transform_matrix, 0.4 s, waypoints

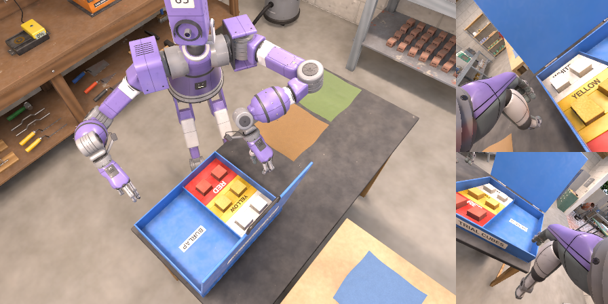R 431 -390 179, 0 0 -100, 91 42 0, 96, tips 15 -12 123, 23 106 124, 6 106 125, -10 41 66. L 480 119 136, -1 1 -100, -89 -45 0, 41, tips 15 -20 124, 24 -75 125, 6 -76 125, -10 -40 65. Base. Camera 1129 -147 1300, -54 12 -83, 30 95 -6
right matrix: -0.421 0.907 -0.001 0.431 0.907 0.421 0.000 -0.390 0.001 -0.001 -1.000 0.179; gripper: 0.096; thumb: 0.015 -0.012 0.123; index: 0.023 0.106 0.124; middle: 0.006 0.106 0.125; ring: -0.010 0.041 0.066
left matrix: 0.447 -0.894 -0.008 0.480 -0.894 -0.447 0.007 0.119 -0.010 0.004 -1.000 0.136; gripper: 0.041; thumb: 0.015 -0.020 0.124; index: 0.024 -0.075 0.125; middle: 0.006 -0.076 0.125; ring: -0.010 -0.040 0.065
base: 0.000 0.000 0.000

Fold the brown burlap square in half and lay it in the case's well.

right matrix: -0.421 0.907 -0.001 0.431 0.907 0.421 0.000 -0.390 0.000 -0.001 -1.000 0.179
left matrix: 0.449 -0.894 -0.009 0.480 -0.894 -0.449 0.009 0.119 -0.012 0.004 -1.000 0.136; gripper: 0.048; thumb: 0.015 -0.015 0.125; index: 0.023 -0.079 0.125; middle: 0.006 -0.078 0.126; ring: -0.010 -0.040 0.066
base: -0.007 -0.004 0.019
